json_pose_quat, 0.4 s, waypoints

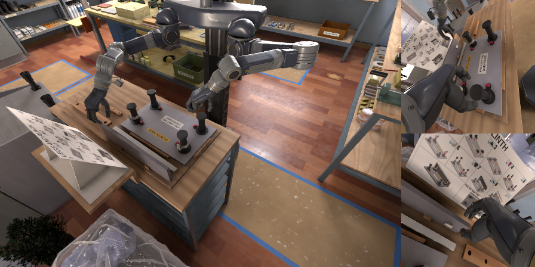R 647 -219 1007, 6 -1 -100, 99 -11 6, 32, tips 15 23 124, 24 70 125, 6 71 125, -10 40 67, -21 39 60. L 418 169 1030, 0 0 -100, -46 89 -1, 59, tips 15 -10 124, 24 -84 126, 6 -84 125, -10 -40 66, -21 -39 59. Base. Camera 985 506 1605, -57 -35 -75, -48 88 -4
{"right": {"position": [0.647, -0.219, 1.007], "rotation": [0.023, 0.744, 0.667, 0.021], "gripper": 0.032, "thumb": [0.015, 0.023, 0.124], "index": [0.024, 0.070, 0.125], "middle": [0.006, 0.071, 0.125], "ring": [-0.010, 0.040, 0.067], "little": [-0.021, 0.039, 0.060]}, "left": {"position": [0.418, 0.169, 1.030], "rotation": [0.001, -0.237, 0.971, -0.002], "gripper": 0.059, "thumb": [0.015, -0.010, 0.124], "index": [0.024, -0.084, 0.126], "middle": [0.006, -0.084, 0.125], "ring": [-0.010, -0.040, 0.066], "little": [-0.021, -0.039, 0.059]}, "base": [0.000, 0.000, 0.000]}

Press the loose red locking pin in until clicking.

{"right": {"position": [0.659, -0.233, 1.000], "rotation": [0.021, 0.752, 0.659, 0.019], "thumb": [0.015, 0.023, 0.125], "middle": [0.006, 0.070, 0.125]}, "left": {"position": [0.417, 0.170, 1.030], "rotation": [0.001, -0.237, 0.971, -0.003]}}
